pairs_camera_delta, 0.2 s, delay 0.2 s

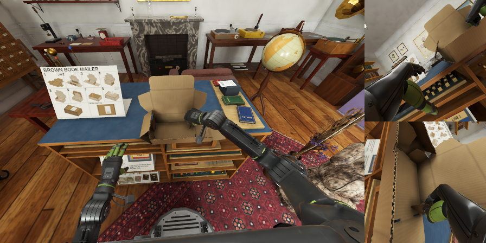R 51 7 693, 7 27 96, -85 -49 20, 0, tips 10 43 121, 16 53 126, 6 45 63, -10 43 56, -22 42 51. L -270 171 583, -1 -11 99, 0 99 11, 96, tips 16 12 123, 22 -105 124, 4 -106 125, -13 -107 122, -28 -104 103. Base. Head -4 47. Camera 1393, 0 -68 -73

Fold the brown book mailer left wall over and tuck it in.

R: position x=+1 y=+12 z=+11 rotation rx=-1.6 ry=+0.5 rz=-0.7 thumb thumb_x=+10 thumb_y=+31 thumb_z=-18 index index_x=+9 index_y=-41 index_z=-27 middle middle_x=+0 middle_y=+0 middle_z=+0 ring ring_x=+0 ring_y=+0 ring_z=+0 little little_x=+1 little_y=-1 little_z=+1 | L: position x=+7 y=-41 z=+19 rotation rx=-18.7 ry=-0.8 rz=-1.8 thumb thumb_x=+0 thumb_y=+0 thumb_z=+0 index index_x=+0 index_y=+1 index_z=+0 middle middle_x=+0 middle_y=+1 middle_z=+0 ring ring_x=+0 ring_y=+1 ring_z=+0 little little_x=+0 little_y=+0 little_z=+0 | base forward=+0 left=+0 turn_left=+0.0
